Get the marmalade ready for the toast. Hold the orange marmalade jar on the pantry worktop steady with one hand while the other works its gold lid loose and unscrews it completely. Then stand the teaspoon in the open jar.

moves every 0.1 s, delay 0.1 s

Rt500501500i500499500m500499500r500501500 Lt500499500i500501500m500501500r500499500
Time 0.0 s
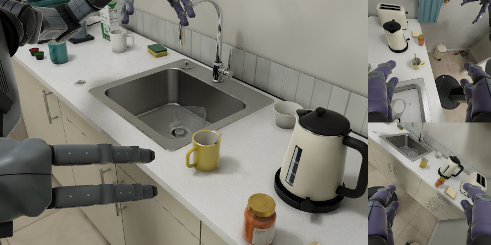C532 R469581344543560567590464474151t522413676i522587676m478587676r478413676e366618297 L484573503520568430411483458151t522588676i522412676m478412676r478588676e396600571

R501501501t500509500i500491500m500491500r500509500 L500503500t500491500i500509500m500509500r500491500
R503503503501501500500t500512500i500488500m500488500r500512500 L500508499t500488500i500512500m500512500r500488500
R506506505501503500500t500511500i500489500m500489500r500511500 L501516497t500489500i500511500m500511500r500489500
R508509507502504501500t500507499i500490499m500490499r500510499 L502524495t500493500i500511500m500511500r500489500
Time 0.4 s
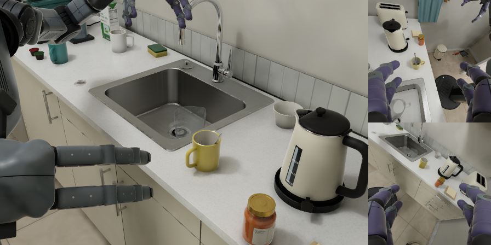C532 R470582345544559567589465472134t522423676i522577676m478577676r478423676e366618297 L484576502520568430411483458135t522577676i522423676m478423676r478577676e395601571

R511512510503505501500t500505500i500489500m500489500r500511500 L503532492t500495500i500511500m500511500r500489500
R515515513503507501500t500505500i500489500m500489500r500511500 L505539488t500495500i500511500m500511500r500489500
R518518515504508500500t500507500i500488500m500488500r500512500 L508544482t500494500i500511500m500511500r500489500e489514494
R519521517505509500500t500508500i500489500m500489500r500511500 L511546476t500493500i500511500m500511500r500489500e491509496
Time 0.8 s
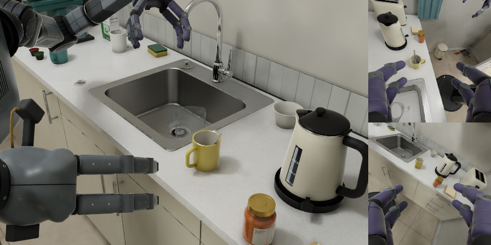C532 R476588350549557566587467463114t522431676i522564676m478564676r478436676e364620299 L486591498520568429411483458114t522569676i522436676m478436676r478564676e392609568

R520522518505509501500t500508500i500496500m500496500r500504500 L515544469501500499500t500492500i500511500m500511500r500489500e497503499
R521522518505509501500t500508500i500495500m500495500r500505500 L518540464501500499500t500491500i500512500m500512500r500488500e505494502
R521522517505509500500t500509500i500496500m500496500r500504500 L521533459501501499500t500491500i500510500m500510500r500490500
R521521518506509500500t500501500i500494500m500494500r500506500 L524527456502501498500t500491500i500505500m500505500r500495500
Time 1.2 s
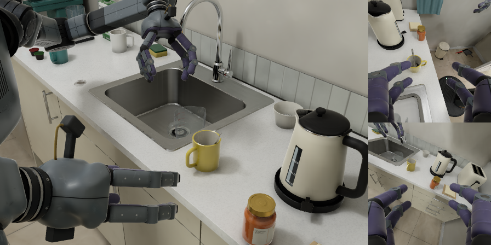C532 R485597357557553563582472450095t522441676i522555676m478555676r478445676e362623301 L493609484519569430410484459090t522559676i522450676m478450676r478550676e391609568

R517517514505508500500t500499500i500498500m500498500r500502500 L520519463t500491500i500503500m500503500r500497500
R510510508503505500500t500503500 L512509478501500498500t500491500
R504505505 L507503488501500498500t500494499i500514498m500514498r500486498
R502503504501502499500t500511500i500485499m500485499r500515499 L505501490500500498500t500498500i500501500m500501500r500499500
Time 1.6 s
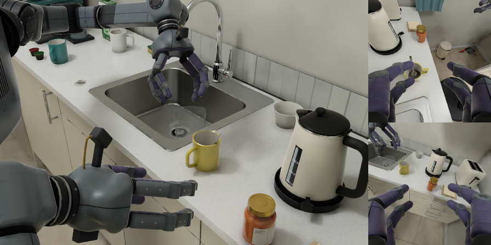C532 R492604362562550560577476441088t522445676i522552676m478552676r478448676e362625303 L500617470520571432409487460074t522547676i522454676m478454676r478546676e400596572

R503504503501502499500t500502500i500501500m500501500r500499500 L505501490500500498500t500499500
R504505503501502500500t500499500 L506502490e509475503
R505505503501502501500i500508500m500508500r500492500 L507502491501500499500i500497500m500497500r500503500e510478502
R504504504502502500500 L506502492e510500498
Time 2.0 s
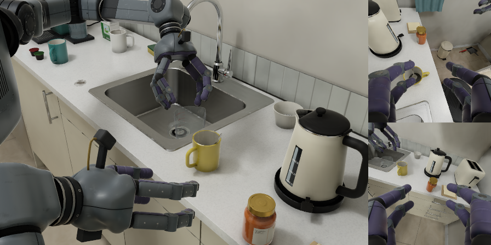C532 R493606364564549559575476438084t522448676i522552676m478552676r478448676e362626304 L502618466520571433409489460071t522546676i522455676m478455676r478545676e405585574

R504504504 L506502491500501499500e512519494
R504504504501501500500 L506503490e513522493
R505505504501502500500 L507502488501501499500e516525490
R508508506502504500500 L510503481503501498500e525533483
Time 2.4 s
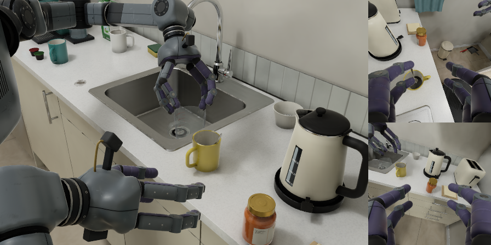C532 R495607366565548559574477437086t522448676i522553676m478553676r478447676e362627304 L505619462520571433408490461072t522546676i522454676m478454676r478546676e409591572

R510510508503504500500 L514503474505502497500
R511512509504504500500 L516503471505502497500
R512513510504505500500 L517503469506503497500
R514514512504506500500 L519502465508505496500
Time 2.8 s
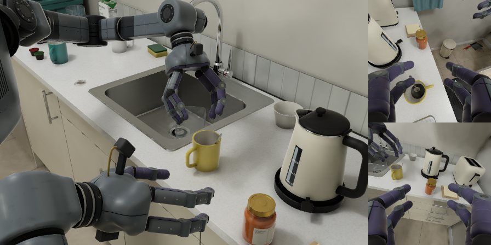C532 R500612369569545557570481431086t522448676i522553676m478553676r478447676e362628305 L511621451521575437407495464072t522546676i522454676m478454676r478546676e422605563

R515516514505506500500 L522500460509506494500
R517518515506507500500 L524498456512508493500
R518519516506507500500 L526497453515510493500
R519520516506507500500 L527496451517512492500
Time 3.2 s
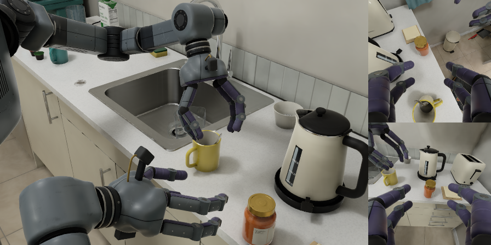C532 R507619376574541553563487423086t522448676i522553676m478553676r478447676e365630306 L521621433521582447403508475072t522546676i522454676m478454676r478546676e443610546

R520521517507508499500 L527495449519514491500
R520521517507508499500 L526493452520515492500
R518519516507507500500 L523493457520515493500
R515516514506506500500 L519494464518513493500
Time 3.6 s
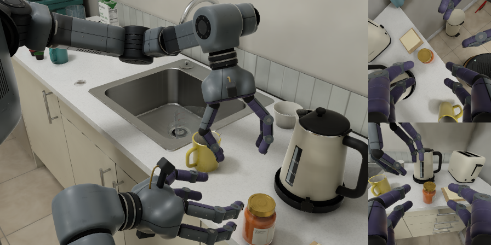C532 R516628383580536549554494416086t522448676i522553676m478553676r478447676e369637312 L532619413521592468403522501072t522546676i522454676m478454676r478546676e466601520

R511512512504505499500 L515496471515511494500
R508509508503503499500 L511497480511509496500e510485468
R506506506502502500500 L507497487507506498500
R503503504 L504499493504503499500
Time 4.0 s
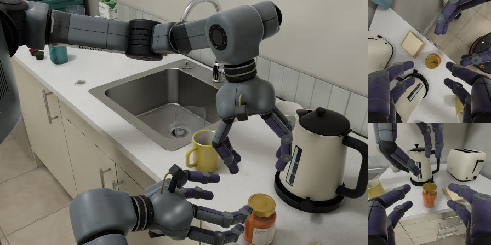C532 R521633387583533546549499413086t522448676i522553676m478553676r478447676e372643318 L538618402523596484406526522072t522546676i522454676m478454676r478546676e474590501

hold
hold
R500500500
hold
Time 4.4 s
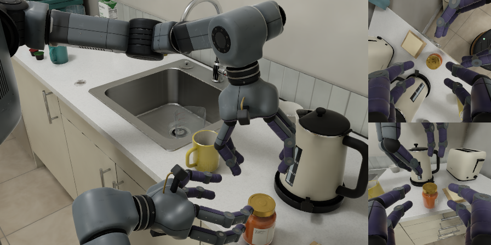C532 R522634387583533545548500412086t522448676i522553676m478553676r478447676e373644320 L539617401524596486407526524072t522546676i522454676m478454676r478546676e475589497

R503501501
R507503504501500499500
R514506508502500497500
R521508512502500496500
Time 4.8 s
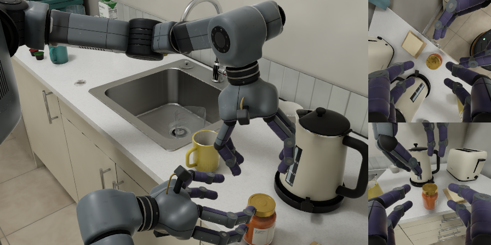C532 R524635388583531546548500412086t522448676i522553676m478553676r478447676e374644320 L539617401524596486407526524072t522546676i522454676m478454676r478546676e475589498

R525513514502500496500
R527518515503501496500 Lt500499500i500501500m500501500r500499500
R524524513502501496500e514509515 L501502499501500501500t500496499i500506499m500506499r500494499
R518528510501500497500e510506510 L502507499501500502500t500484497i500523496m500523496r500477496
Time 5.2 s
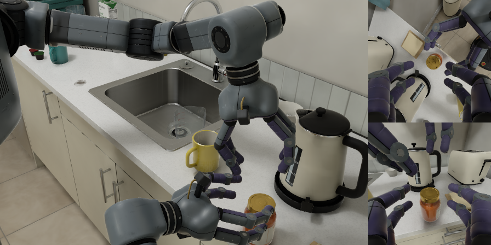C532 R535641395585525546548500412086t522448676i522553676m478553676r478447676e381648325 L539618401524596486406526524071t522545676i522455676m478455676r478545676e475589498

R512531507 L503514498502500505500t500494499i500508499m500508499r500492499
R508531504 L504522498504500508500t500502501i500496501m500496501r500504501
R505528503 L506528496506500509500
R504522502t500501500i500499500m500499500r500501500 L507533496507500510500
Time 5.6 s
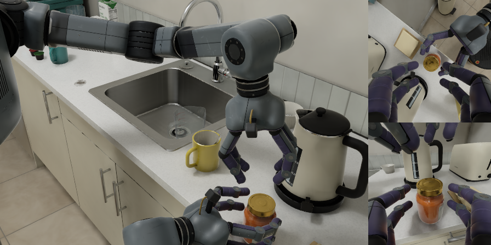C532 R540654397585523547548500412086t522448676i522553676m478553676r478447676e385649328 L540625400515599491404516525057t522539675i522463675m478463675r478537675e475589493

R503515501t500509500i500491500m500491500r500509500 L506533496506500510500
R501509500t500512500i500488500m500488500r500512500 L504530498504500507500
R500504501t500512500i500488500m500488500r500512500 L503524499502500504500
Ri500488500m500488500r500512500 L501519500501500502500t500499500i500501500m500501500r500499500
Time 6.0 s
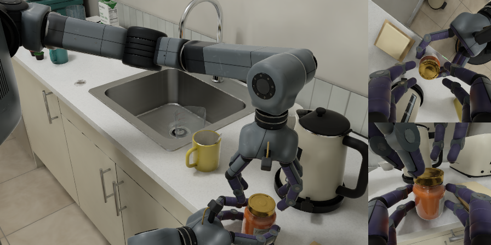C532 R541660398586523547548500412068t522456676i522544676m478544676r478456676e387648327 L542639399501600499403501525063t522541676i522459676m478459676r478541676e475589482

Rt500501500i500499500m500498500r500501500 L500513500t500491500i500509500m500509500r500491500
Rt500515496i500478495m500478495r500520495 L500508500t500488500i500512500m500512500r500488500
Rt500529491i500459486m500459486r500540487 L500504500t500488500i500512500m500512500r500488500
Rt500538487i500448479m500448479r500551479 L500502501t500497499i500505499m500505499r500495499
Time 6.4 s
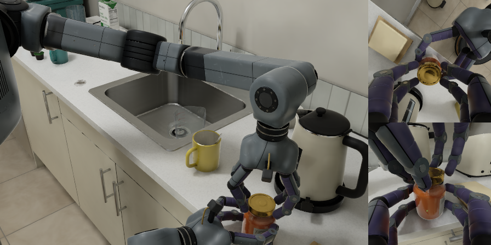C532 R541660398586523546548500412064t522459676i522542676m478542676r478459676e387649327 L543644399500600500403500526044t522531676i522468676m478467676r478533676e475591480

Rr500550480 Lt500488495i500519493m500522493r500479493
Lt500475489i500536484m500539483r500461483
L500500500t500469486i500544478m500548477r500453477
hold
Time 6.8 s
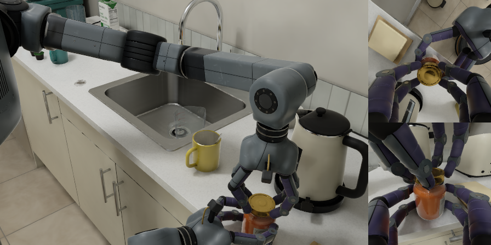C532 R541660398586523546548500412062t522460676i522541675m478541676r478460675e387649328 L543645399500600500403500526035t523527674i522473674m478469675r478530675e475591480

Lt499473488i500541480
L500499500500496500500
L500499500500491500500
L500498501500485500500
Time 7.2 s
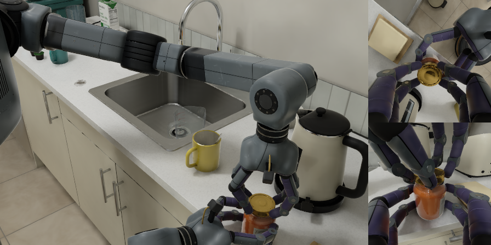C532 R541660398585523547548500412062t522460675i522541676m478541676r478460675e387649328 L543645398500600500402500522032t523525673i522474674m478470675r478531675e475591480

L500498501500479500500
L500498501500472500500e499504498
Rt500535489m500448479r500547482 L501498500500464500500
L501498500499457500500
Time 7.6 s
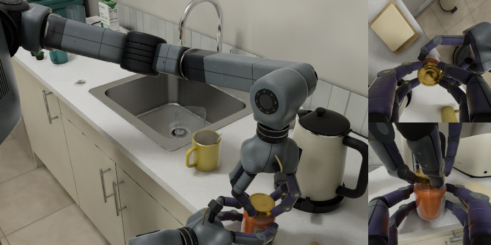C532 R541660399584523549551500414062t522460675i522542676m478542676r478461675e388647325 L543645399500600500400500491032t523525673i522475674m478469675r478531675e475592479

L500498501499450500500
L500498501500447500500t499478491i500535484m500541481r500458481
R500501499501502500500 L500498501500448500500t498481493i500531487m500537484r500462484e498506497
Rt500530491i500455484m500455484r500541486 L500498501500449500500t498484494i501527489m501533487r501466487
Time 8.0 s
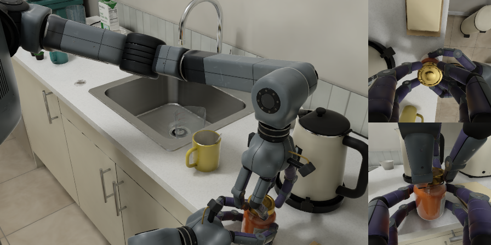C532 R541660398585523547549499413062t522460675i522542676m478542676r478461675e387648327 L543644399500600500432500427032t524525673i522474674m478470675r478531675e474593479

Rt500524494i500463489m500463489r500533491 L499498501500448500500t498485495i501525490m501532488r501467488
Rt500518496i500471492m500471492r500525494 L499498501500448500500t499485495i501524491m501530489r501469488
Rt500516497i500474494m500473494r500523495 L499498501500449500500t499485495i501523492m501529489r501469489
Rt500515497i500476494m500475494r500521495 L499497501500450500500t499486495i501521492m501528490r501470489e498507498
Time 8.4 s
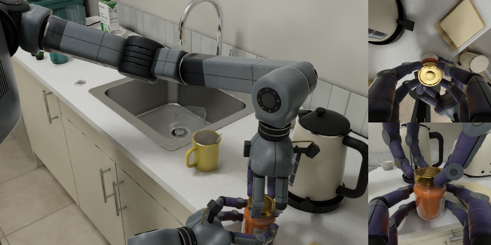C532 R541660398586522547548500412063t522459676i522542676m478542676r478460675e387648327 L543644399500600500512500401033t523526674i522474674m478470675r478532675e474595478

L499497501500449500500t498487495i501521492m501527490r501471489
Ri500475494 L499497501500449500500t498487496i501520493m501527491r501471490
R500500501t500517497i500474494m500474494r500524495 L499497501500449500500i501520493m501527490r501472490
Rt500518496i500473493m500473493r500525494 L499496501500449500500i501520493m501527490r501471490
